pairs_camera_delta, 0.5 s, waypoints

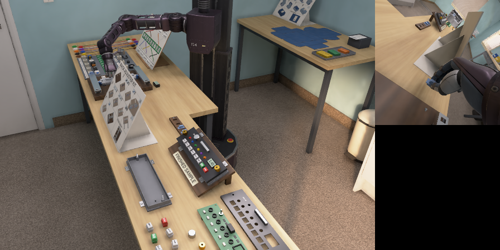R -412 -257 1879, 1 84 54, 39 50 -78, 3, tips 13 31 104, 19 47 105, 6 47 105, -8 34 49, -17 32 45. Base. Camera 1707, 0 -83 -55

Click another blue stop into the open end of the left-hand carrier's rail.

position x=-101 y=+8 z=+8 rotation rx=+0.6 ry=-0.7 rz=+0.4 grip=-3 thumb thumb_x=+2 thumb_y=+19 thumb_z=-8 index index_x=-2 index_y=-12 index_z=-5 middle middle_x=-2 middle_y=-11 middle_z=-6 ring ring_x=+0 ring_y=+0 ring_z=+0 little little_x=+1 little_y=+0 little_z=+0 | base forward=+0 left=+0 turn_left=+0.0
